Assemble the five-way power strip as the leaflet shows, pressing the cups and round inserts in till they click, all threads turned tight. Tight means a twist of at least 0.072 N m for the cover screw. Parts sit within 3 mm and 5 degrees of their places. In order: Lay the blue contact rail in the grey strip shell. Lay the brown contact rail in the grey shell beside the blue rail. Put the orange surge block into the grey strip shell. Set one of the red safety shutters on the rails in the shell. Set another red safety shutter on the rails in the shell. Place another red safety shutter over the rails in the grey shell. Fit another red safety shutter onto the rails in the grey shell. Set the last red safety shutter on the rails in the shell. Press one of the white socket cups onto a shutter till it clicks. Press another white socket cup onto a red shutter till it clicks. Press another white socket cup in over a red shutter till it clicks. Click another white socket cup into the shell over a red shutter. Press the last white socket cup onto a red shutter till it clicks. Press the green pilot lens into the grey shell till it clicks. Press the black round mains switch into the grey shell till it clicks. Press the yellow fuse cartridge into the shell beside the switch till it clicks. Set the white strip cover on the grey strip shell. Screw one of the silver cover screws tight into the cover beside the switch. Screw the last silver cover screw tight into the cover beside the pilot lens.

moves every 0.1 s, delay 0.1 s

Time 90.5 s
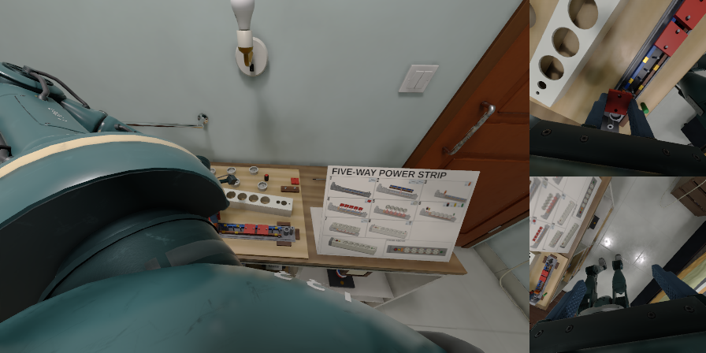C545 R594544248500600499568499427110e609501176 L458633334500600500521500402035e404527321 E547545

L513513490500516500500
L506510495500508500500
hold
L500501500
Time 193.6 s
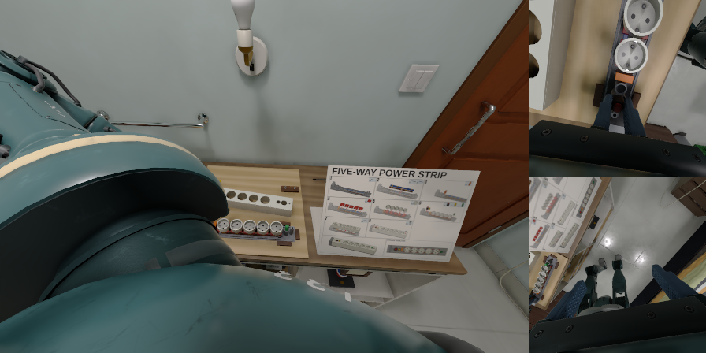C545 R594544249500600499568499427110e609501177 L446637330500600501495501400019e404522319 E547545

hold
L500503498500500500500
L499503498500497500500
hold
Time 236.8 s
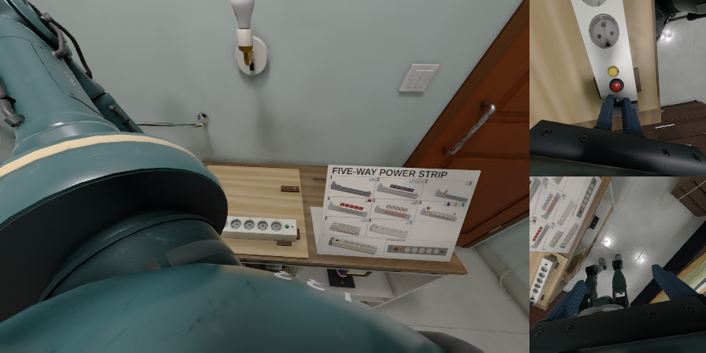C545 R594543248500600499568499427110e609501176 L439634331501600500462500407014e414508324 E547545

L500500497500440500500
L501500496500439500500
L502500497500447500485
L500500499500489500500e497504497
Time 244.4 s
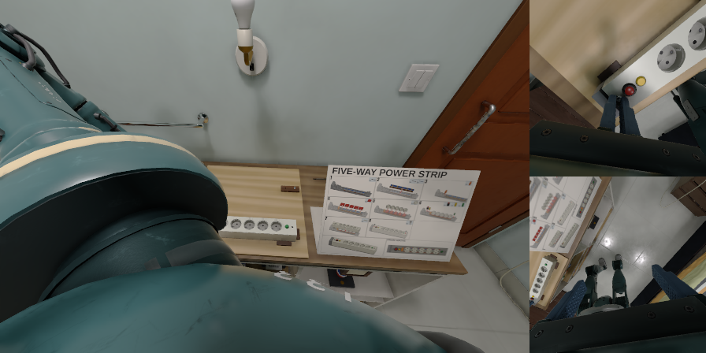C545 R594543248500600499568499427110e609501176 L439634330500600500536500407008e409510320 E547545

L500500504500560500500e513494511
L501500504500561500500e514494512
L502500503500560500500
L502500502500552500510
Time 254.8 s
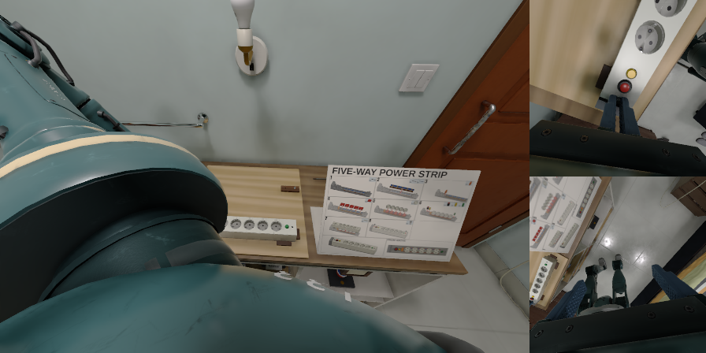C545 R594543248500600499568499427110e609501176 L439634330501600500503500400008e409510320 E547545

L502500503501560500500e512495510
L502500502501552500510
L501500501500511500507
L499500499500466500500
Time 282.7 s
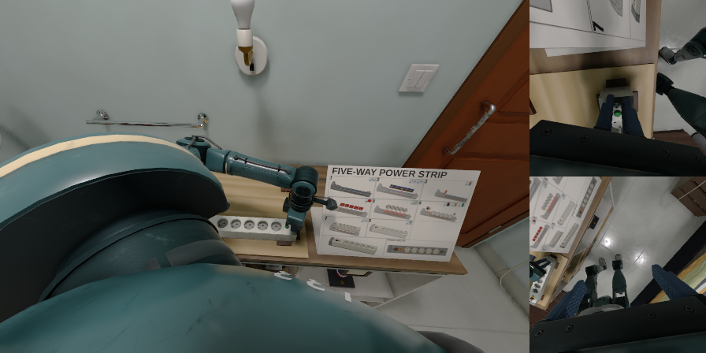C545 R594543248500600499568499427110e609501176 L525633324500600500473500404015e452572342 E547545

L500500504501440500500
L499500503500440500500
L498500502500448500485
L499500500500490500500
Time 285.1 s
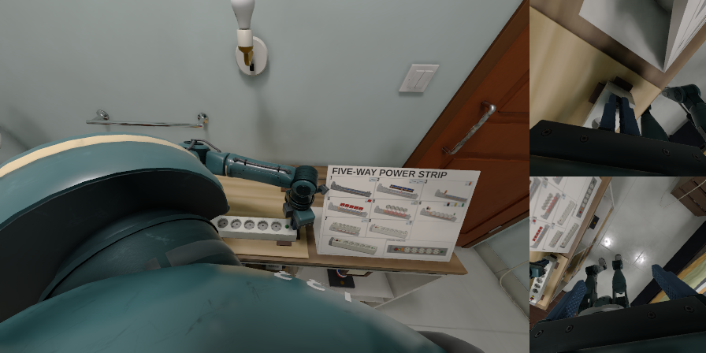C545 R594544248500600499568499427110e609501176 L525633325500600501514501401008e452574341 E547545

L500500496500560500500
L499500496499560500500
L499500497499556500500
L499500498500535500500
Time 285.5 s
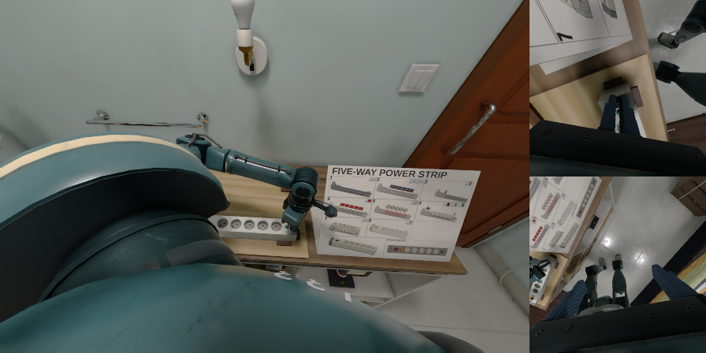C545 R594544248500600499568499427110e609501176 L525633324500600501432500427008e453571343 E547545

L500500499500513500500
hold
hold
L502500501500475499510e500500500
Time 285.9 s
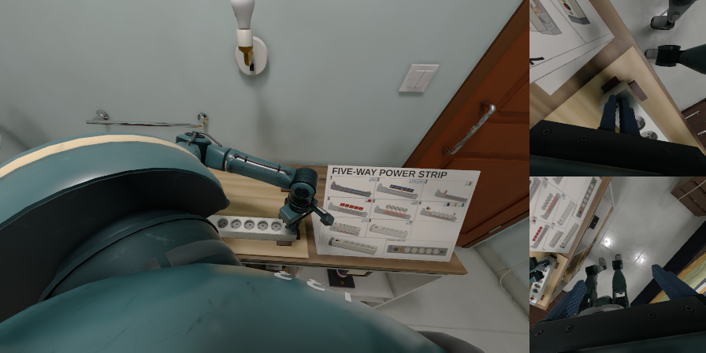C545 R594544248500600499568499427110e609501176 L525633324500600501418500442008e453570344 E547545

L502500502500450499507
L502500503500440500500
L501500504500439500500
L500500504500440500500
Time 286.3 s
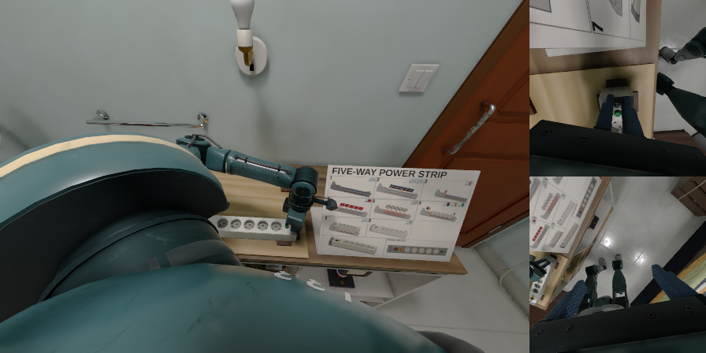C545 R594544248500600499568499427110e609501176 L525633325500600501473501404015e453571343 E547545

L499500504500439500500
L499500503500440500500
L498500502500448500485
L499500501500489500500
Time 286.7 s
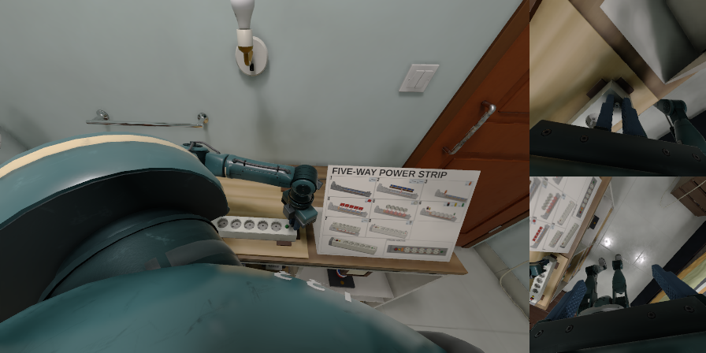C545 R594544248500600499568499427110e609501176 L525633326500600500557500418015e451575340 E547545

L501500499500534500500e502492505
L502500497500556500500
L501500497500560500500
L500500497500561500500
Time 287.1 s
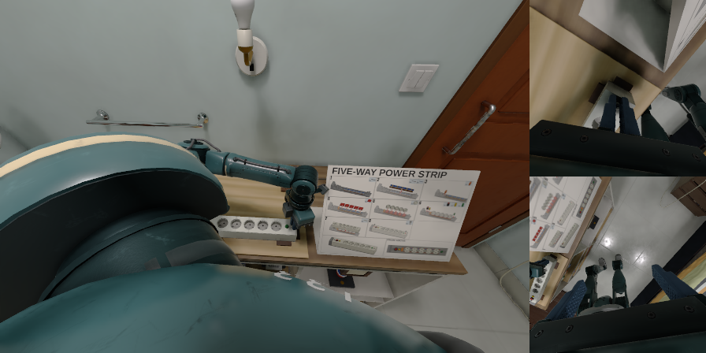C545 R594544248500600499568499427110e609501176 L525633325500600501515501401008e452574341 E547545

L500500497500560500500
L499500497500560500500
L499500497500552500510
L500500499500512500507
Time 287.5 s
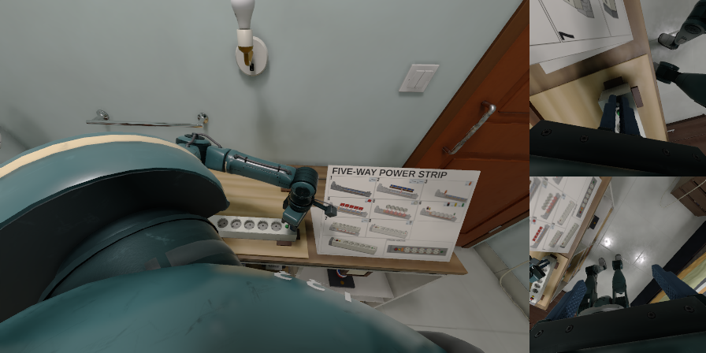C545 R594544248500600499568499427110e609501176 L525633324500600501433501426008e453571343 E547545

L501500502500466500500e500502499
L501501503500444500500
L501500504500440500500
L500500503500440500500
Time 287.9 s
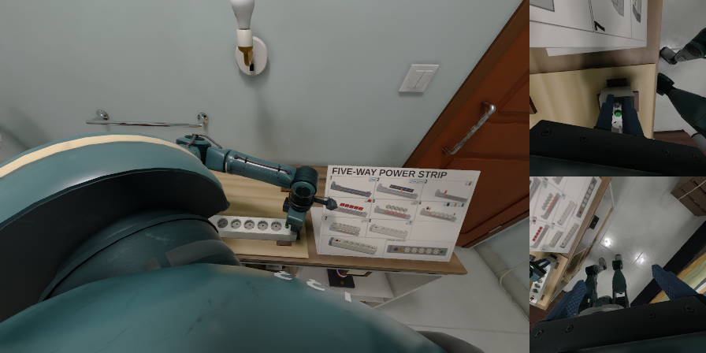C545 R594544248500600499568499427110e609501176 L525633325500600501484501401015e452572342 E547545

L500500503500440500500
L499500503500439500500
L498500503500447500485
L499500501500489500500
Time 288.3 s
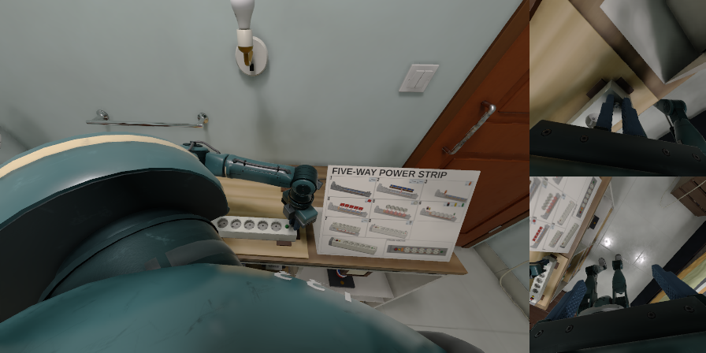C545 R594544248500600499568499427110e609501176 L525633326500600500557500418013e451575341 E547545

L501500498500534500500
L501500497500556500500e504489507
L501500497500560500500
L500500496500561500500
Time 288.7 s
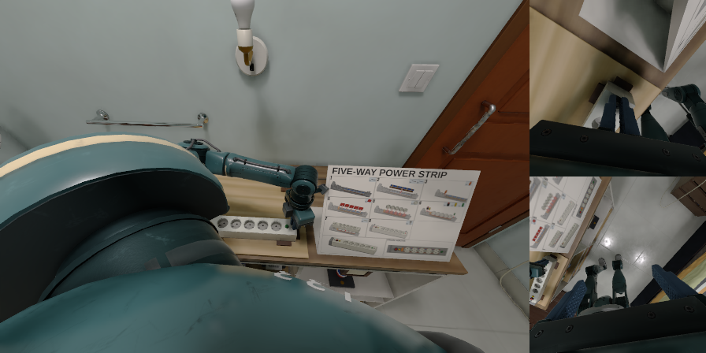C545 R594544248500600499568499427110e609501176 L525633325500600500514500401008e452574341 E547545

L500500496500560500500
L499500497500560500500
L499500497500553500510
L500500499500511500507
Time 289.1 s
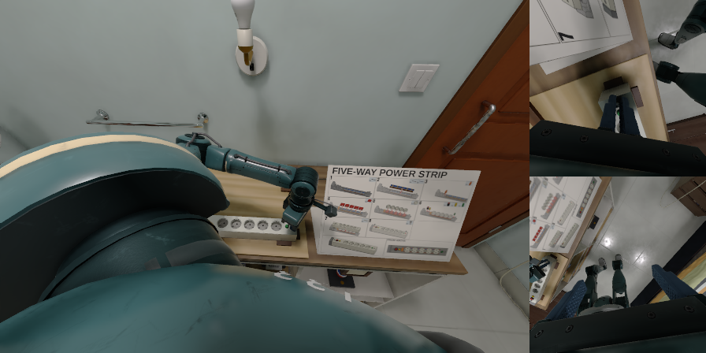C545 R594543248500600499568499427110e609501176 L525633324500600501433501426008e453570343 E547545

L501500502500466500500
L501501503500444500500
L501500504500439500500e498506497
L500500504500440500500e498505497
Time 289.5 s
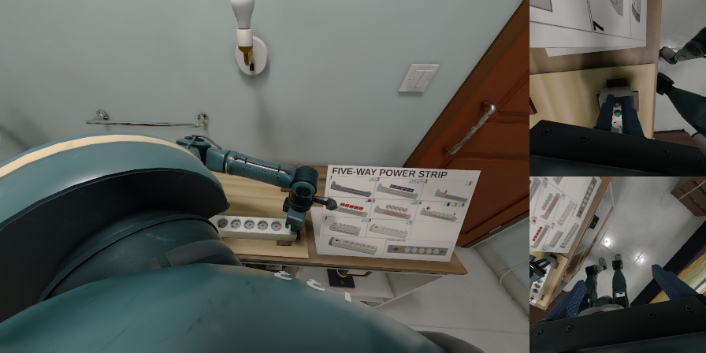C545 R594543248500600499568499427110e609501176 L525633325500600501473501404015e452572343 E547545

L500500504500439500500e497507496
L498500503500439500500e496508495
L498500502500449500485
L500500500500489500500
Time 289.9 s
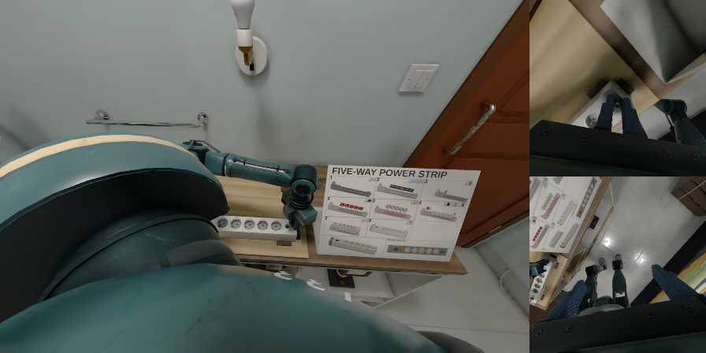C545 R594543248500600499568499427110e609501176 L525633326500600500557500418013e451574341 E547545

L501500499500533500500
L502500497500556500500
L501500497500560500500
L501500496500561500500
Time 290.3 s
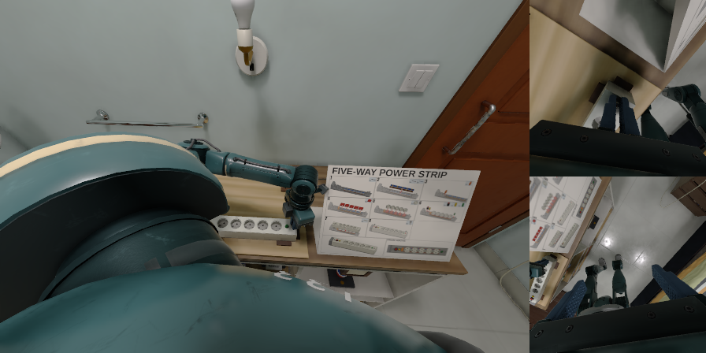C545 R594543248500600499568499427110e609501176 L525633325500600501515501401007e452574341 E547545

L500500496500560500500
L499500496499560500500
L499500497499553500510
L500500499500511500507e501496502
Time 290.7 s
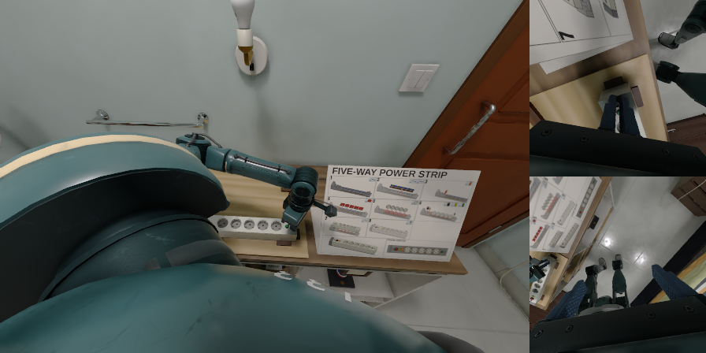C545 R594543248500600499568499427110e609501176 L525633324500600501427500432011e453570343 E547545

L501500501500466500500
L501500503500444500500
L501501504500440500500
L501500504500439500500
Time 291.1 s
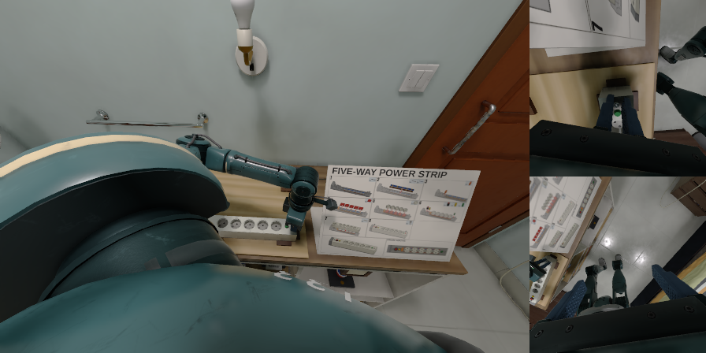C545 R594543248500600499568499427110e609501176 L525633325500600501484501401014e452572342 E547545

L499500503500439500500
L498500503500440500500
L498500503500448500485e496504497
L500500501500489500500
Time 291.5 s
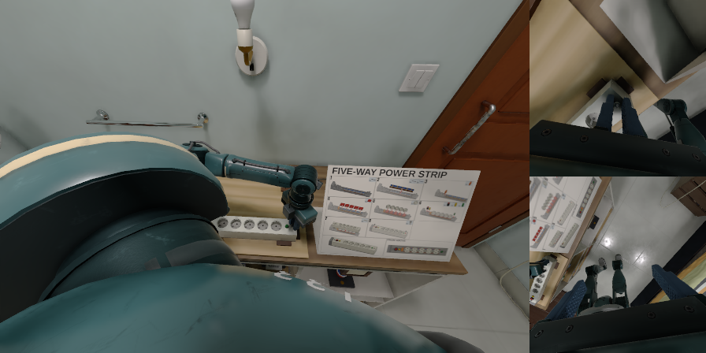C545 R594543248500600499568499427110e609501176 L525633326500600500557500418014e451575341 E547545

L502500498500534500500
L502500497500556500500
L501500496500560500500
L500500496500560500500
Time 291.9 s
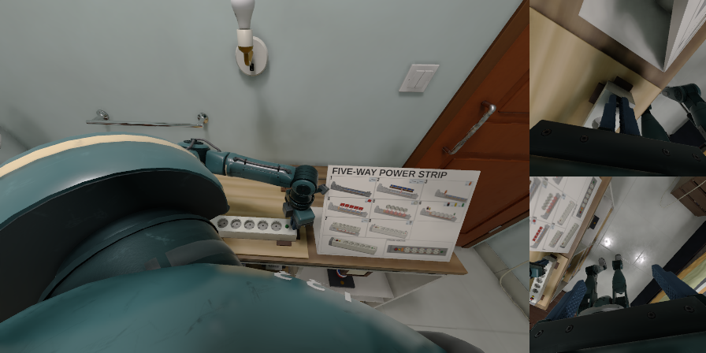C545 R594544248500600499568499427110e609501176 L525633325500600500514500401008e452574341 E547545

L500500496500561500500
L499500497500560500500
L499500497499552500510
L500500499500510500507
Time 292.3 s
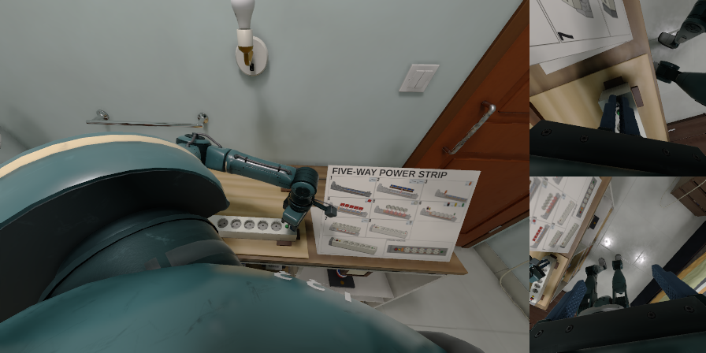C545 R594544248500600499568499427110e609501176 L525633324500600501433501426008e453570343 E547545

L501500501500467500500e500502499
L501501503500444500500
L501500504500440500500
L500500504500439500500
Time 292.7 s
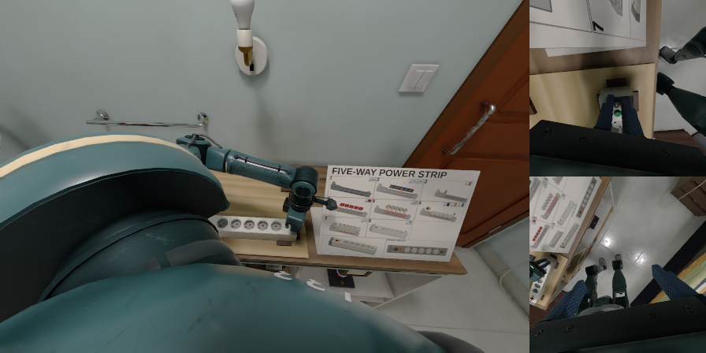C545 R594544248500600499568499427110e609501176 L525633325500600500473500404015e453571343 E547545

L500500504500439500500
L499500503500440500500
L498500502500448500485
L499500500500490500500
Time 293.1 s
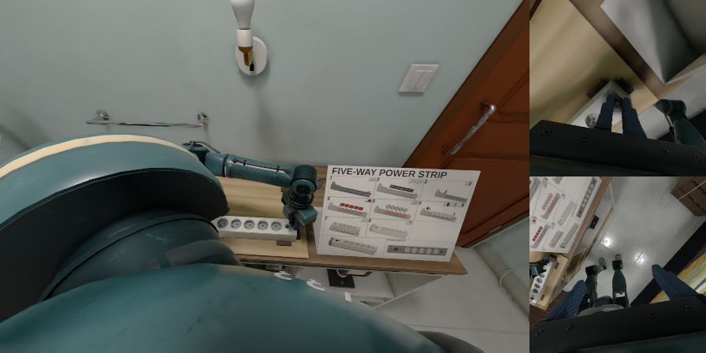C545 R594544248500600499568499427110e609501176 L525633326500600500557500418015e451575341 E547545

L502500498500534500500e503492505
L502500497500556500500
L501500497500560500500
L500500496500559500500
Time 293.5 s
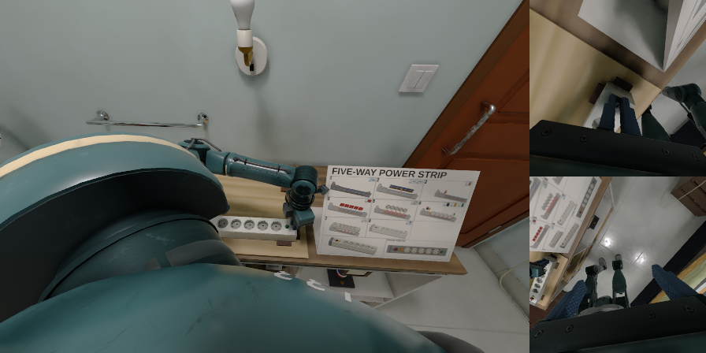C545 R594544248500600499568499427110e609501176 L525633325500600500514500401008e452574342 E547545

L499500496500560500500
L499500497500561500500
L498500497500556500500
L499500498500535500500
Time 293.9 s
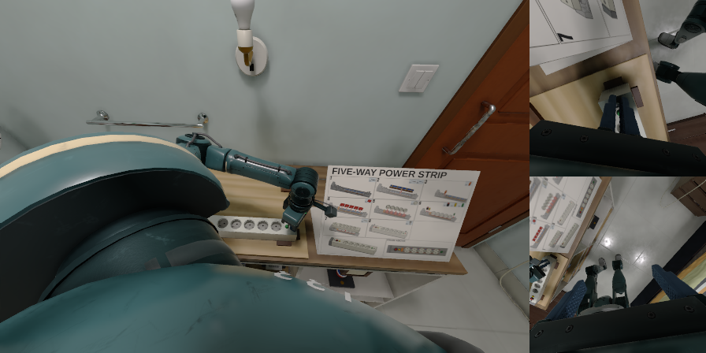C545 R594544248500600499568499427110e609501176 L525633324500600501432501427008e453570343 E547545

hold
hold
hold
L501500501500476500510
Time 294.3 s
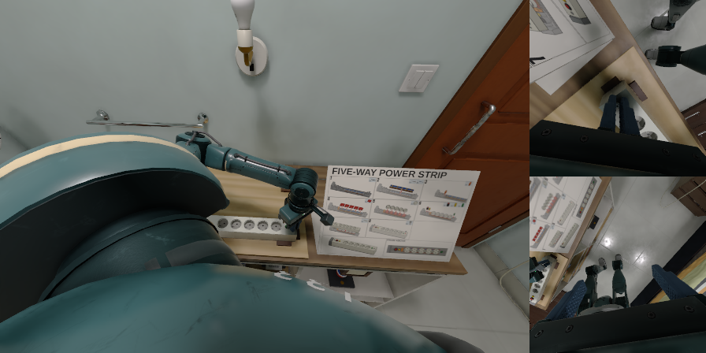C545 R594544248500600499568499427110e609501176 L525633324500600501419501442008e453569344 E547545

L502500503500451500507
L502500504500440500500e500507497
L501500504500440500500e498505498
L500500504500439500500
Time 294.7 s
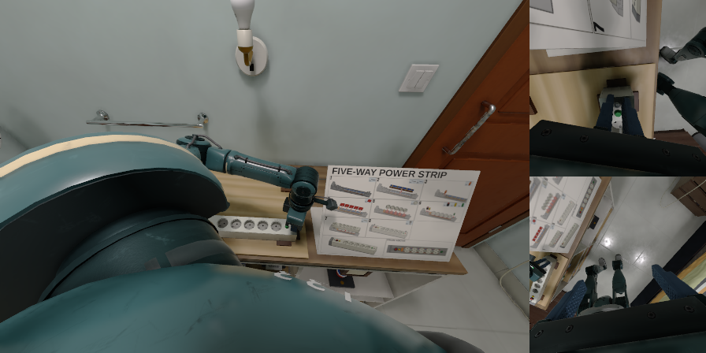C545 R594544248500600499568499427110e609501176 L525633325500600501473501404015e453571343 E547545

L499500504500440500500
L498500503500440500500
L498500502500448500485
L500500500500489500500
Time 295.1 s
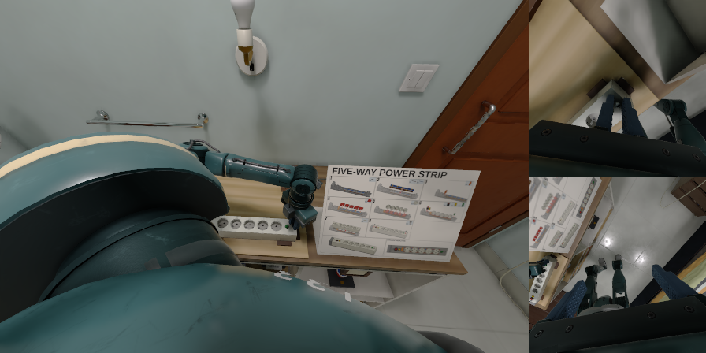C545 R594543248500600499568499427110e609501176 L525633326500600500557500418015e451575341 E547545

L502500498500534500500
L502500498500556500500
L501500497500560499500
L501500497500560499500
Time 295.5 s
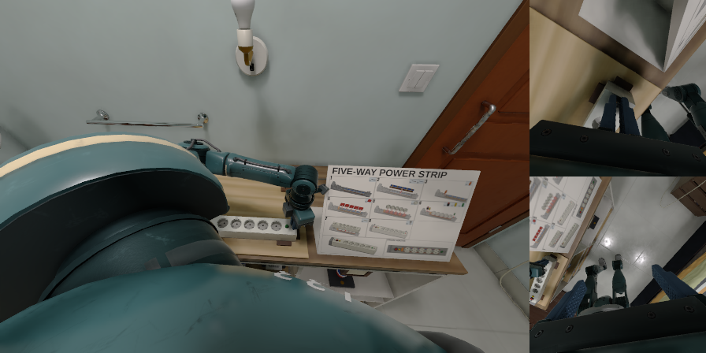C545 R594543248500600499568499427110e609501176 L525633325500600500504500400007e452573342 E547545

L500500497500561500500e503489506
L499500497500560500500
L499500497500553500510
L500500499500512500508
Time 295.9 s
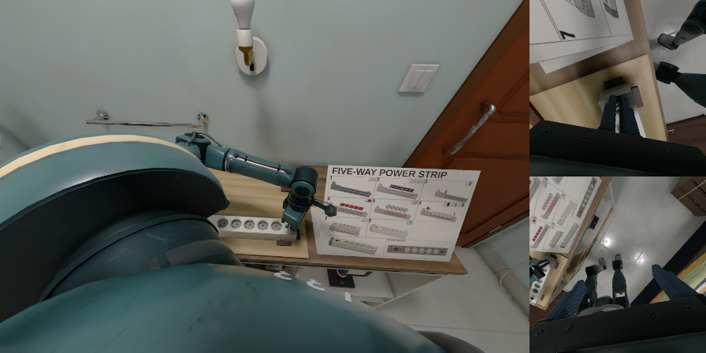C545 R594543248500600499568499427110e609501176 L525633324500600501427500431008e453569344 E547545

L502500501500467500500
L502501503500444500500
L501501504500440500500
L500500504500440500500e497506497
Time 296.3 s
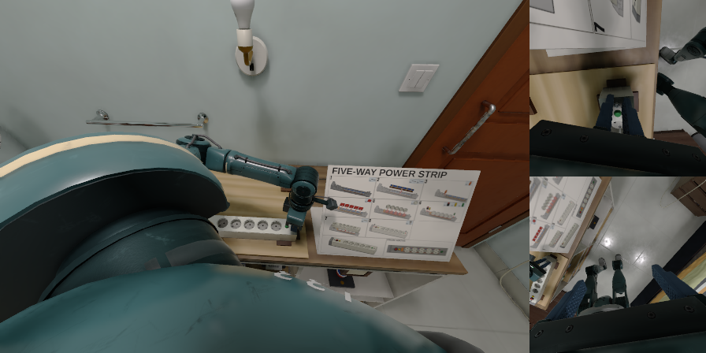C545 R594543248500600499568499427110e609501176 L525633325500600500473500404015e453571343 E547545

L499500503500440500500e497505497
L498500503500440500500
L498500503500448500485
L500500501500489500500
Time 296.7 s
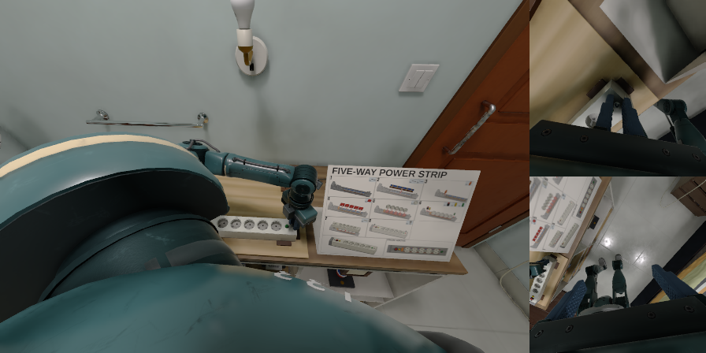C545 R594543248500600499568499427110e609501176 L525633326500600500557500418015e451574341 E547545

L502500498500534500500
L502500497500556500500
L501500497500561500500
L500500497500560500500
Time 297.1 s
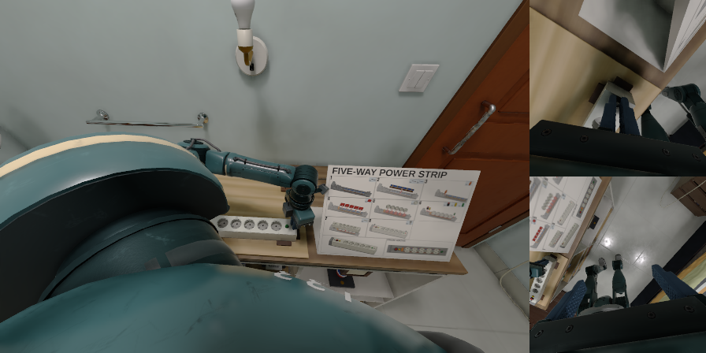C545 R594543248500600499568499427110e609501176 L525633325500600500514500401007e452574342 E547545

L500500497500560500500
L499500497500561500500
L499500497500553500510e501490505
L500500499500512500508
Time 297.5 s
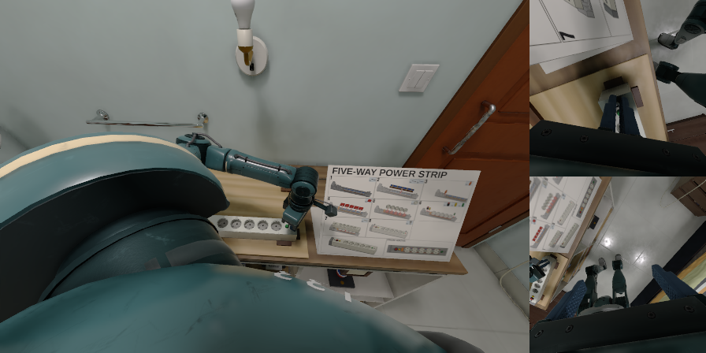C545 R594543248500600499568499427110e609501176 L525633324500600501433500426007e453570343 E547545

L502500502500466500500
L502501503500444500500
L500500503500440500500
L500500503500440499500
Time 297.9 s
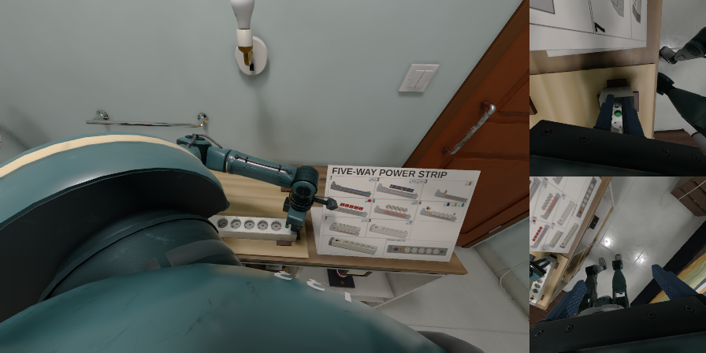C545 R594544248500600499568499427110e609501176 L525633325500600500473500404015e453571343 E547545

L499500504500439500500
L498500503500439500500e497506496
L498500502500448500485
L500500500500489500500
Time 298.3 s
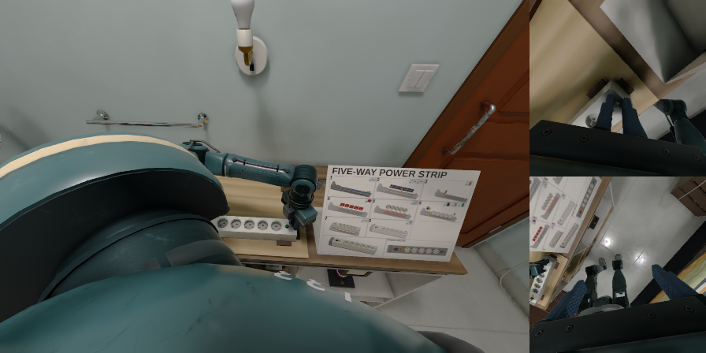C545 R594544248500600499568499427110e609501176 L525633326500600500557500418014e451574341 E547545

L502500499500533500500
L502500498500556500500
L502500497500561500500
L501500497500561500500
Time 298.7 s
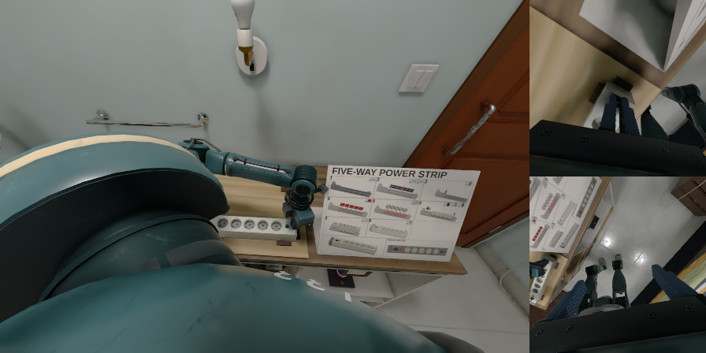C545 R594544248500600499568499427110e609501176 L525633325500600500503500400007e452573342 E547545

L500500497500560500500
L499500497500561500500
L499500497500552500510
L500500499500511500508e501496502
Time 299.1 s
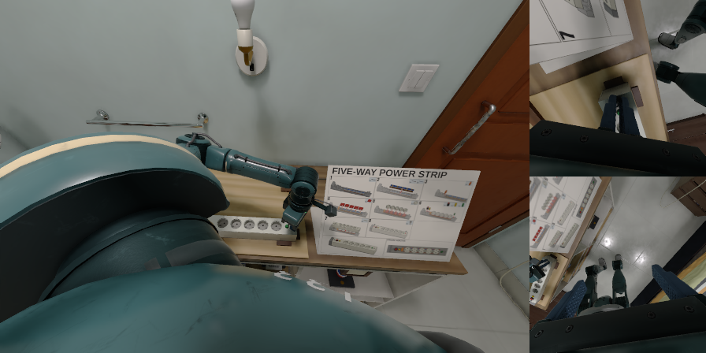C545 R594544248500600499568499427110e609501176 L525633324500600501433500426007e453570343 E547545

L502500501500466499500
L502500503500445499500
L501501503500440500500
L500500504500440500500
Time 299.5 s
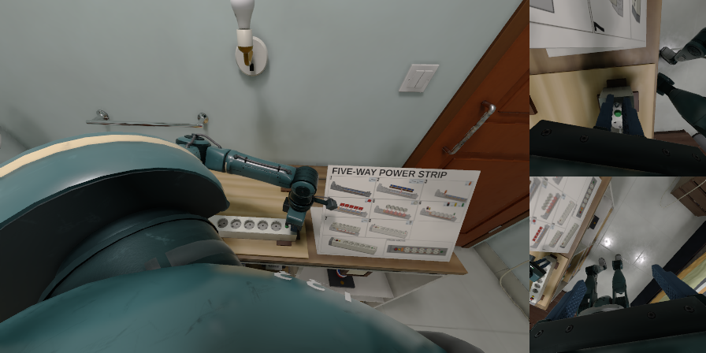C545 R594544248500600499568499427110e609501176 L525633325500600501473501404015e452571343 E547545

L499500504500439500500
L498500503500440500500e496506496
L498500502500448500485
L500500500500489500500
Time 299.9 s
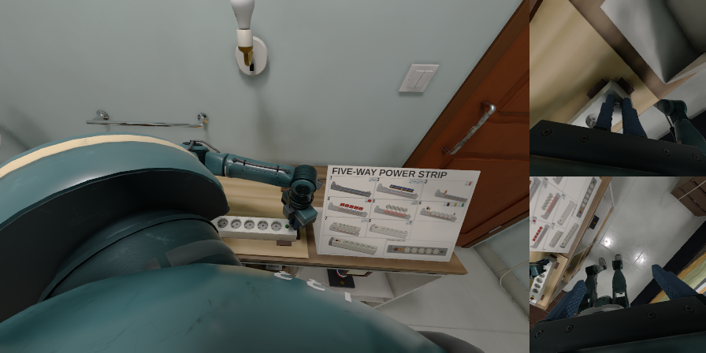C545 R594544248500600499568499427110e609501176 L525633326500600501557501418014e451575341 E547545

L502500498500534500500
L502500497500557500500
L501500497500560500500
L501500497500560500500
